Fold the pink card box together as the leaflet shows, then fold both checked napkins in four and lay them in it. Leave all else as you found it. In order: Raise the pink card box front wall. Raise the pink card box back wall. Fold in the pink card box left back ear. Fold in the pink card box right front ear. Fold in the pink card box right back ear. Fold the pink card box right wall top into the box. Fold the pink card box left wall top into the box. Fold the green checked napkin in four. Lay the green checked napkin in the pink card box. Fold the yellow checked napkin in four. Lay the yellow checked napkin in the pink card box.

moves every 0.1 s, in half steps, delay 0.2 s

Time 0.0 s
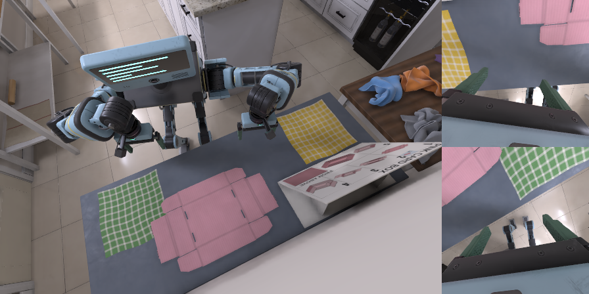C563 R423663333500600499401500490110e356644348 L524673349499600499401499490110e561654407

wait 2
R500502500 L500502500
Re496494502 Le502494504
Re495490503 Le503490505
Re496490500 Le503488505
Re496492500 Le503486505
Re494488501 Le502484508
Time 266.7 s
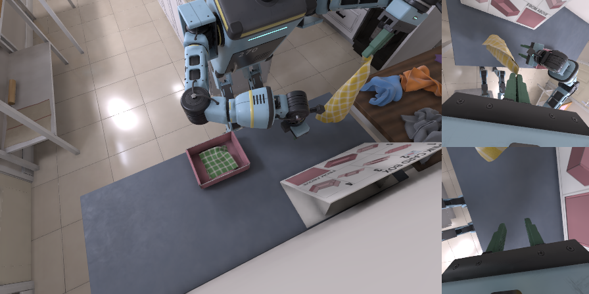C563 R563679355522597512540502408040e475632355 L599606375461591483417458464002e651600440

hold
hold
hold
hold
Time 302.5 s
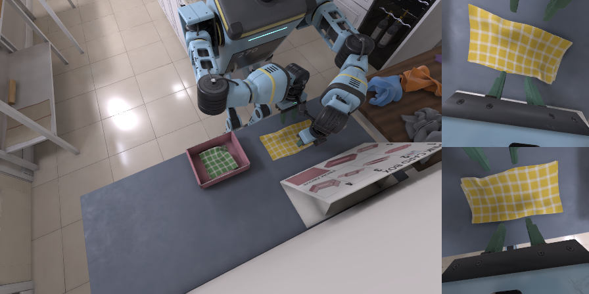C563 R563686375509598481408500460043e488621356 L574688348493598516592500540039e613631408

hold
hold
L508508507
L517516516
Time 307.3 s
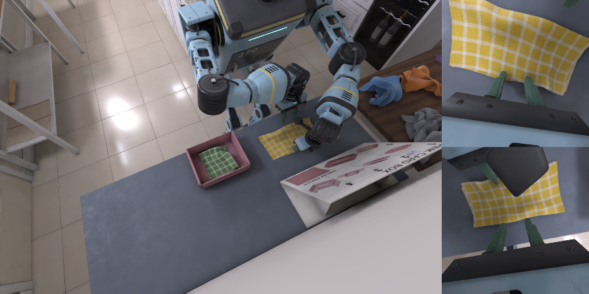C563 R563686375508598481408500460040e488621356 L574702350490597522590499544040e610639408

hold
hold
L503504501500500500493
L505504502500500500490
L506504504
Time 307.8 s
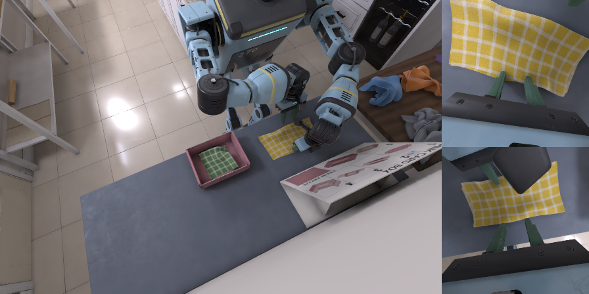C563 R563686375508598481408500460040e488621356 L574703350490597522589499545040e610639408

L506504504502500499496
L506504504
hold
L504504503
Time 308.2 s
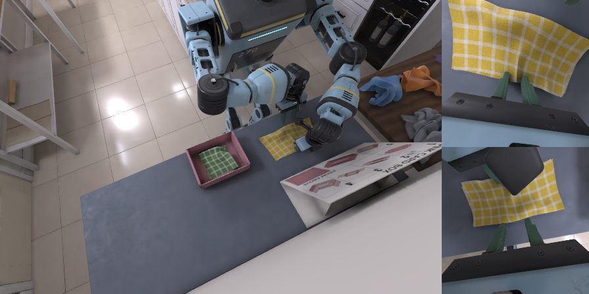C563 R563686375508598481408500460040e488621356 L575703350490597522589499546026e611639408

hold
hold
L501504502499500498504
hold
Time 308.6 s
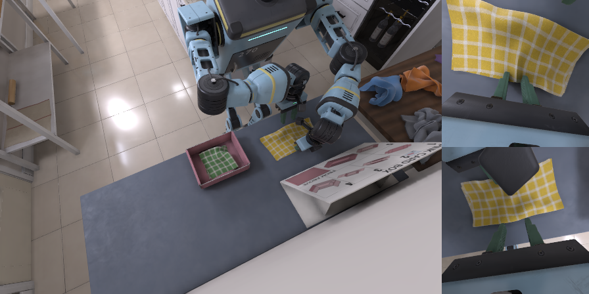C563 R563686375508598481408500460040e488621356 L575703351490597522589499546026e612639409

L501504502502500499496
hold
hold
L503504501500500500495
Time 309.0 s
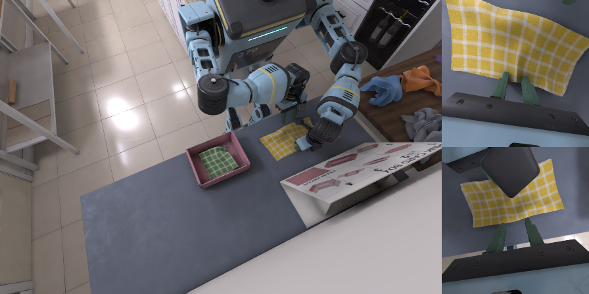C563 R563686375508598481408500460040e488621356 L575703351490597522589499546026e612639409

L505504502500500500490
L506504504
L506504504500500500496
L506502504
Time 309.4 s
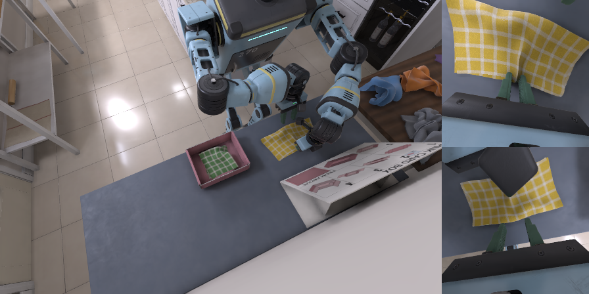C563 R563686375508598481408500460040e488621356 L576703351490597522589499546016e612639409

L506502504502500499497
L506504504
L505504502500500500497
L505502502
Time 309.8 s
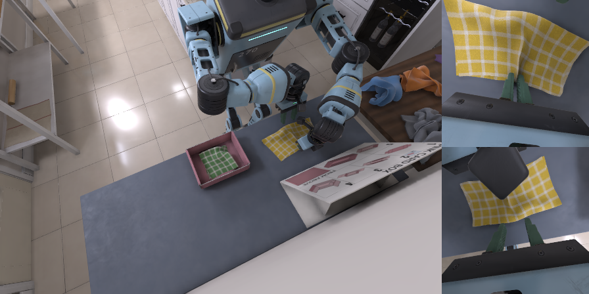C563 R563686375508598481408500460040e488621356 L577703351490597522589499546008e614639409

L506502504
L506504504
L505504502
hold
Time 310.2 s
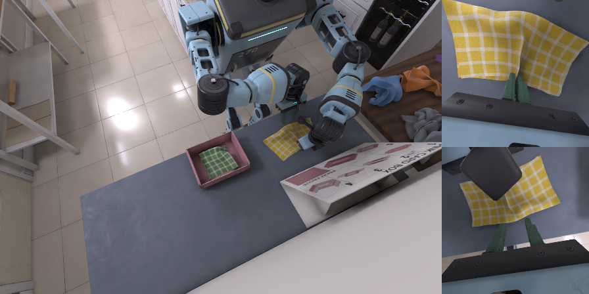C563 R563686375508598481408500460040e488621356 L578703352490597522589499546004e615640410

hold
hold
hold
hold
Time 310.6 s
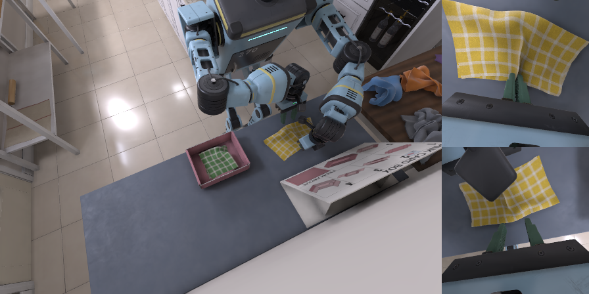C563 R563686375508598481408500460040e488621356 L578703352490597522589499546004e615640410

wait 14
R503510496500498500500
R505520493501496502500
R508528489503494501500
R508532489503494501500
R505538493503494501500 L501502502
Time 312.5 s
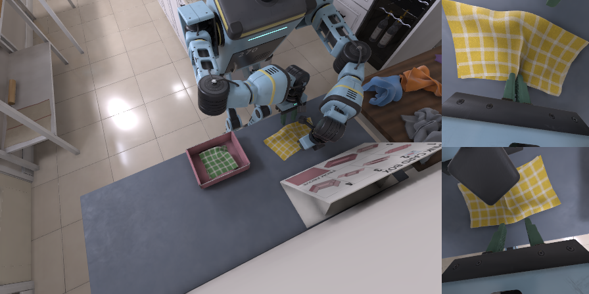C563 R563688374508598481409500459040e488622356 L578703352490597522589499546004e615640410

R504540496503494501500
R504538496501494502500
R503534496500494500500e503512501
R501524497
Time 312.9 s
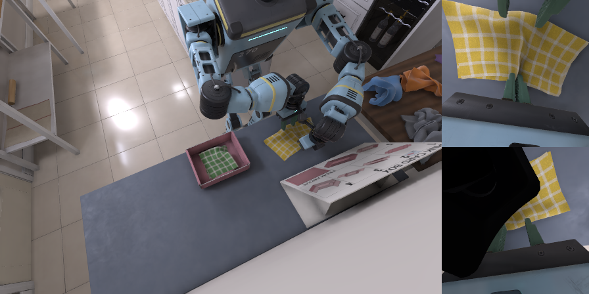C563 R565696372508598484411500455040e489627356 L578703352490597522589499546004e616640410

R500514500
R499510503
R500510500
hold
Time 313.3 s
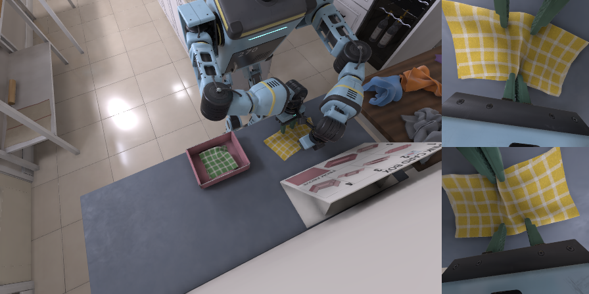C563 R565702372509598484412500452040e490629356 L578703352490597522589499546004e616639410

hold
hold
hold
hold
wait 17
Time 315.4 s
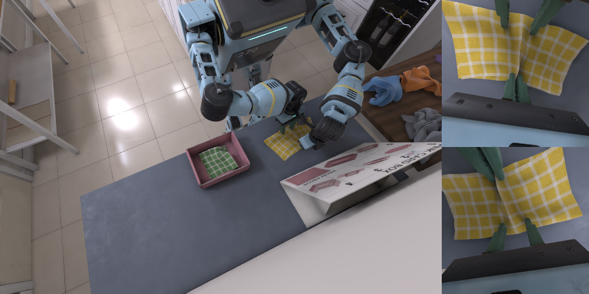C563 R565703372509598484412500452040e490630356 L578703352490597522589499546004e615639410

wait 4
R500502500501500502493
hold
hold
hold
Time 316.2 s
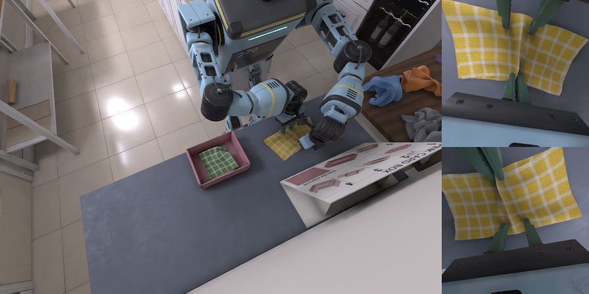C563 R565703372508598485412500452033e490630356 L578703352490597522589499546004e615639410

R500502500500500500494
hold
R499502498500500500494
hold
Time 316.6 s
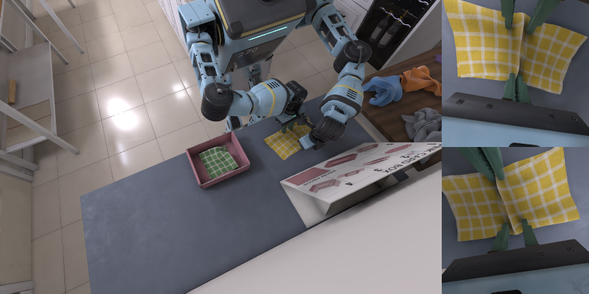C563 R565703372508598485412500452027e490630356 L578703352490597522589499546004e615639410

hold
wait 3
R500502500500500500505
hold
R500502500500500500496
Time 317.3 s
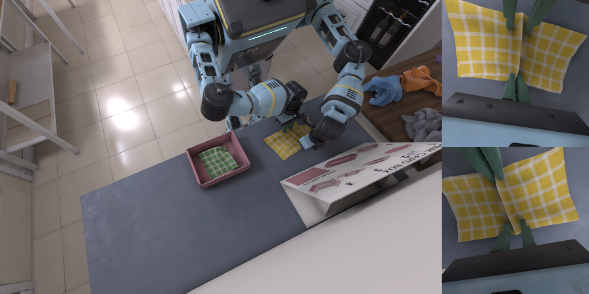C563 R565703372508598485412500452021e490630356 L578703352490597522589499546004e615639410

hold
hold
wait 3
R500502500500500500504
hold
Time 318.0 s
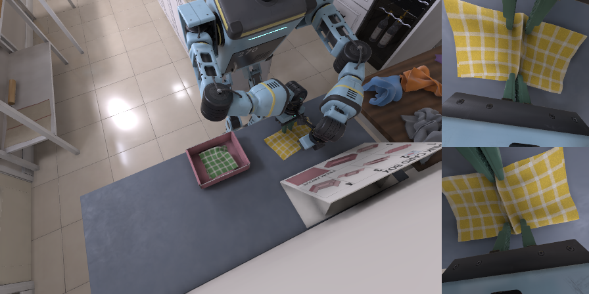C563 R565703372508598485412500452022e490630356 L578703352490597522589499546004e615639410

R500502500500500500496
hold
hold
hold
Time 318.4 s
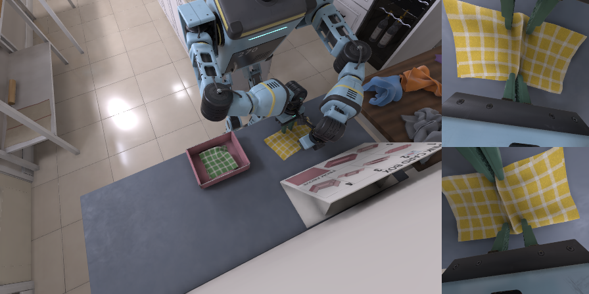C563 R565703372508598485412500452025e490630356 L578703352490597522589499546004e615639410

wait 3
R500502500500500500504
hold
R500502500500500500496
hold
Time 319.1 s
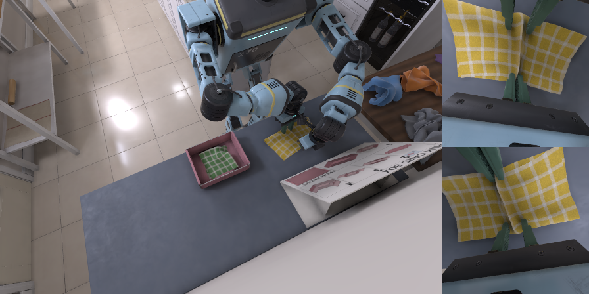C563 R565703372508598485412500452026e490630356 L578703352490597522589499546004e615639410

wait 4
R500502500500500500504
hold
R502502499500500500495
hold
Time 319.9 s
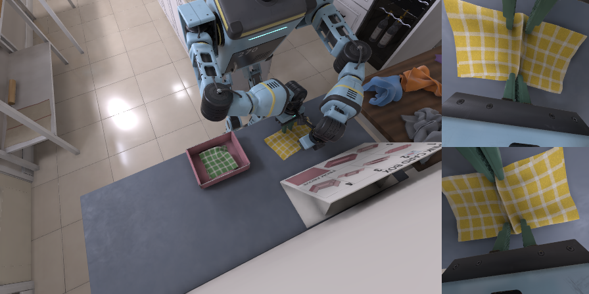C563 R565703372508598485412500452026e490630356 L578703352490597522589499546004e615639410

R500502500
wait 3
R500502500500500500505
hold
hold
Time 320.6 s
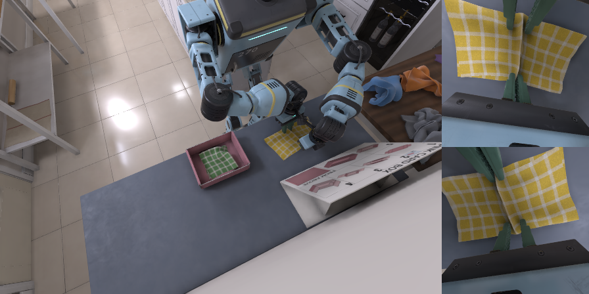C563 R565703372508598485412500452021e490630356 L578703352490597522589499546004e616639410

R500502500500500500495
hold
hold
hold
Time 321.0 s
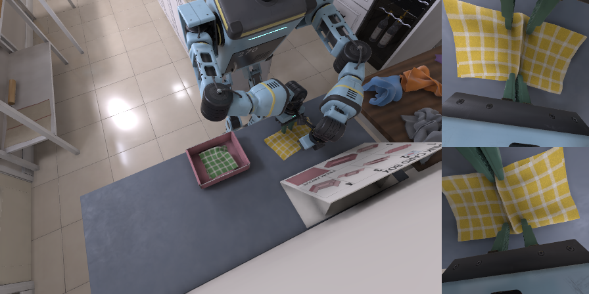C563 R565703372508598485412500452025e490630356 L578703352490597522589499546004e615639410

R500502500500500500494
hold
R502502499500500500494
hold
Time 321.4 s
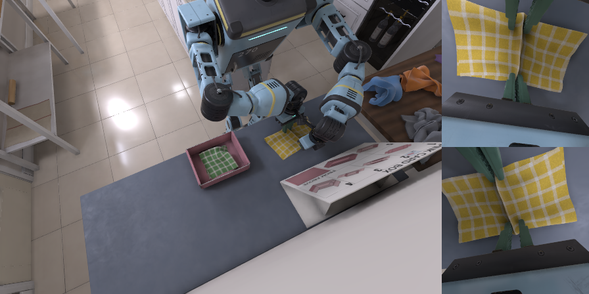C563 R565703372508598485412500452015e490630356 L578703352490597522589499546004e615639410

R500502500
R500502500500500500497
hold
R500502500500500500504
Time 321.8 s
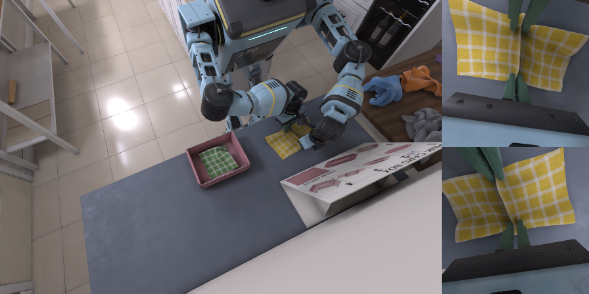C563 R565703372508598485412500452009e490630356 L578703352490597522589499546004e615639410

hold
R500502500500500500495
hold
hold
